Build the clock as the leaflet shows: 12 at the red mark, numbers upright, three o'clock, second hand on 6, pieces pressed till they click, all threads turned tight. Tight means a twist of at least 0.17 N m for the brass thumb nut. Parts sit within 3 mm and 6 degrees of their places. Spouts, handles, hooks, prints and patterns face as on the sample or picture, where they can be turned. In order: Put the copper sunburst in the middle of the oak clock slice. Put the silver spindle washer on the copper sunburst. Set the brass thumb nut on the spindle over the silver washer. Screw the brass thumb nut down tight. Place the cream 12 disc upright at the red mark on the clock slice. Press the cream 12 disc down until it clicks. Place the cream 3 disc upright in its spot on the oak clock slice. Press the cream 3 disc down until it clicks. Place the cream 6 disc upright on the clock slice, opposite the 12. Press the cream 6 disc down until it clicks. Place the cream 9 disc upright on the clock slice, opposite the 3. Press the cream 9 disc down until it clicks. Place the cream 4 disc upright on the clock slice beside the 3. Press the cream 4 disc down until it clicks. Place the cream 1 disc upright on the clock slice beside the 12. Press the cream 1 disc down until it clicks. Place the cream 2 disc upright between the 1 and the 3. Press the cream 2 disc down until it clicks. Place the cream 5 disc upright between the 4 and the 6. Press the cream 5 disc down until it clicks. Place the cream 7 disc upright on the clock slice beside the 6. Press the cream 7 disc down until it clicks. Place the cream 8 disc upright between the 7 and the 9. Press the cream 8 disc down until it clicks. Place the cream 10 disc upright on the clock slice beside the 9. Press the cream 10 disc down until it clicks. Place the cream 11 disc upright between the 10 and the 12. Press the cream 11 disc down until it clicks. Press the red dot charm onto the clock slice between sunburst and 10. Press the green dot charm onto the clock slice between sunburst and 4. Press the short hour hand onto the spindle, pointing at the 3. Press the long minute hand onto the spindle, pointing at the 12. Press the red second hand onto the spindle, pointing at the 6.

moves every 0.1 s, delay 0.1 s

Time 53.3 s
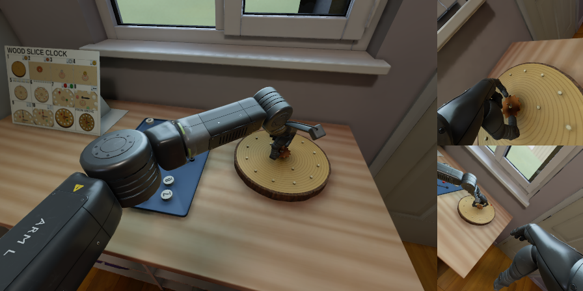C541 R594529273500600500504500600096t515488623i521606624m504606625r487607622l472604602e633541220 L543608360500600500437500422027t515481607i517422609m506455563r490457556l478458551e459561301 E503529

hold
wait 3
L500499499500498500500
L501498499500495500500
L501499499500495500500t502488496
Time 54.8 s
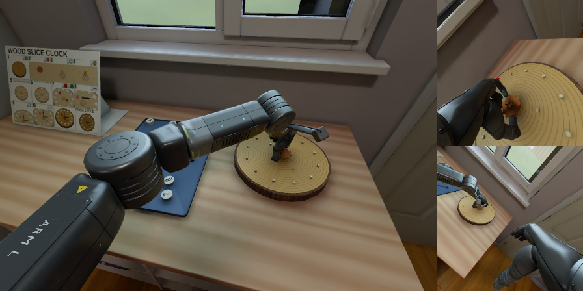C541 R594529273500600501504499600096t515488623i521606624m504606625r487607622l472604602e633542221 L544609360500600500442500419028t516481607i517422608m506455563r490457556l478458551e460562301 E503529

hold
hold
hold
hold
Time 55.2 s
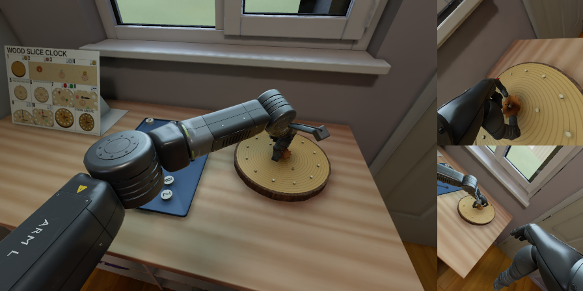C541 R594529273500600500504500600096t515488623i521606624m504606625r487607622l472604602e633541220 L543609360500600500442500419028t516481607i517422608m506455563r490457556l478458551e460561301 E503529

L498499499500501499500
L497498500500503499500
L497498500500504499500
L498499500
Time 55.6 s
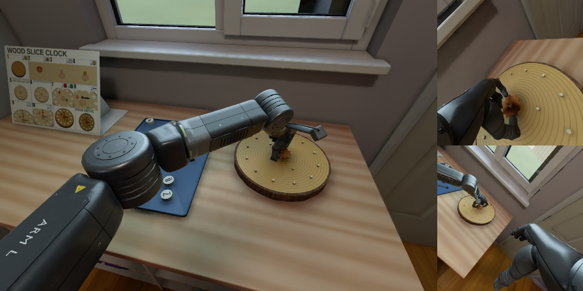C541 R594529273500600500504500600096t515488623i521606624m504606625r487607622l472604602e633541220 L543609360500600500439500421028t516481607i517422608m506455563r490457556l478458551e459562301 E503529

L498500499
L499499498
L499499498
L499499498
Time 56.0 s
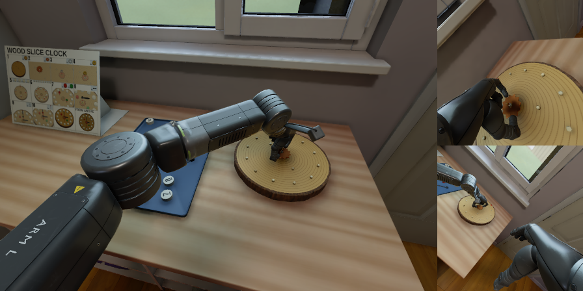C541 R594529273500600500504500600096t515488623i521606624m504606625r487607622l472604602e633541220 L543609360501600500439500421028t516481607i517422608m506455563r490457556l478458551e459562301 E503529

hold
L500499499
hold
L500499500
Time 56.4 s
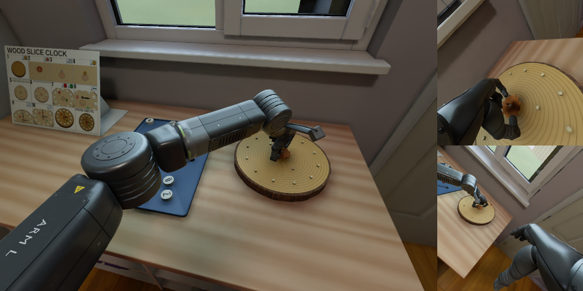C541 R594529273500600500504500600096t515488623i521606624m504606625r487607622l472604602e633541220 L543609360501600500439500421028t516481607i517422608m506455563r490457556l478458551e459562301 E503529

hold
hold
L498499499
hold
hold
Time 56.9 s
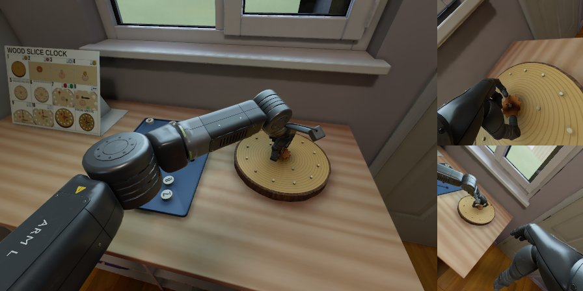C541 R594529273500600500504500600096t515488623i521606624m504606625r487607622l472604602e633541220 L543609360501600500439500421028t516481607i517422608m506455563r490457556l478458551e459562301 E503529

hold
L499500498
L499501498
L499502499
L499502499
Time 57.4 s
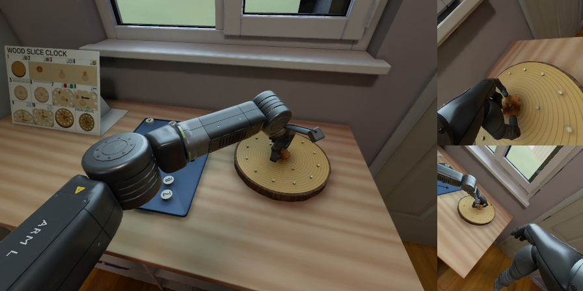C541 R594529273500600500504500600096t515488623i521606624m504606625r487607622l472604602e633541220 L543610360501600500439500421028t516481607i517422608m506455563r490457556l478458551e459563301 E503529

L499503499
L499503499
L499504499
L499503499
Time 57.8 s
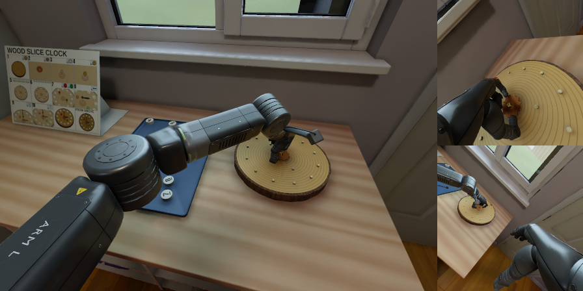C541 R594529273500600500504500600096t515488623i521606624m504606625r487607622l472604602e633541220 L543612360501600500439500421028t516481607i517422608m506455563r490457556l478458551e459564301 E503529

L499502499
L499501499
hold
hold
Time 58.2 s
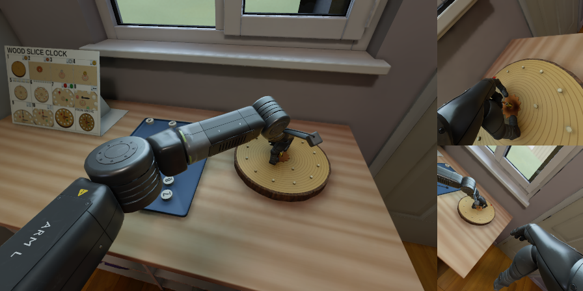C541 R594529273500600501504499600096t515488623i521606624m504606625r487607622l472604602e633541221 L543613360501600500439500421028t516481607i517422608m506455563r490457556l478458551e459564301 E503529

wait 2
L499497499t500493498i500508498
L499495499t500499500i500501500
L499493499t500501500i500499500
L499492499t499502500i500498501
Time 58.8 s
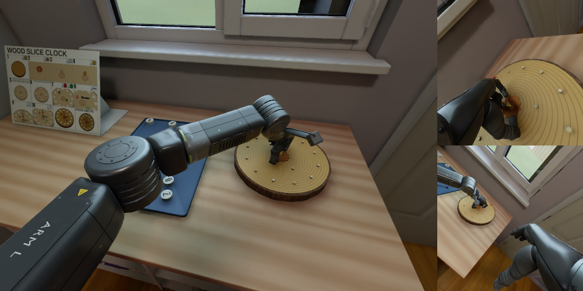C541 R594529273500600500504500600096t515488623i521606624m504606625r487607622l472604602e633541220 L543612360501600500439500421028t516482607i517422608m506455563r490457556l478458551e459564301 E503529

Lt500503501i500497503
Lt499507507i499494508m500501505r500501502l500500502
Li499496506m500501506r500502506l501502505
Li499498503m500500506r500501505l500501503
